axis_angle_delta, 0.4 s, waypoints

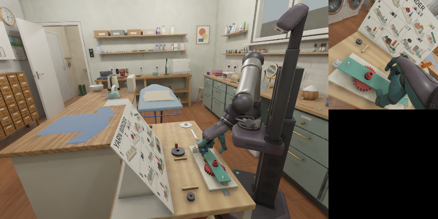R 213 525 69, 1 2 -100, 85 52 1, 37, tips 15 11 112, 15 82 113, 6 44 74, -10 40 66, -21 39 59. Base. Camera 132 1104 469, 43 -84 -33, -90 -44 -4

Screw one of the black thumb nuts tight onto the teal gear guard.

position: 0.0 0.0 0.0; gripper: 6.6; thumb: 0.0 -2.2 1.2; index: 0.1 2.2 1.1; middle: 0.0 0.0 0.0; ring: 0.0 0.0 0.0; little: 0.0 0.0 -0.1
